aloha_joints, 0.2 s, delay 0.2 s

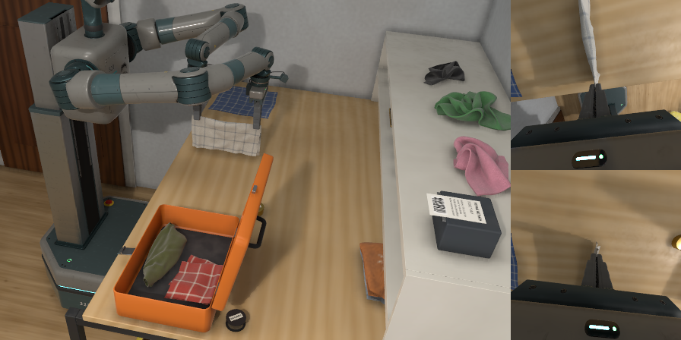R joints 104 10 -98 80 -76 86 -112, 646 17 147, 0 0 -100, 0 -100 0, 2. L joints 104 19 -90 125 103 -86 105, 420 18 148, 0 0 -100, -1 -100 0, 3. Torso joints 589. Base. Camera 875 -1581 1068, -11 81 -57, 98 18 6
[1.812, 0.336, -1.573, 2.181, 1.801, -1.508, 1.831, 0.02, 1.808, 0.181, -1.717, 1.399, -1.331, 1.507, -1.947, 0.02, 0.589, 0.000, 0.000, 0.000]

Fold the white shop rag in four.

[1.813, 0.335, -1.572, 2.180, 1.803, -1.508, 1.830, 0.04, 1.810, 0.180, -1.716, 1.396, -1.330, 1.510, -1.948, 0.00, 0.589, 0.000, 0.000, 0.001]
